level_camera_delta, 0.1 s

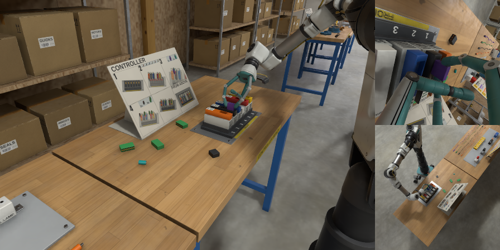R 192 436 969, -41 60 -69, -49 -78 -39, 50, tips 0 53 154, 14 6 196, -22 13 200. Base. Camera 1398, 1 48 88, 100 -2 0

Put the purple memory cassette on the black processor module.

R500507501497500501485t500500500i491500498m509497498 B500500500
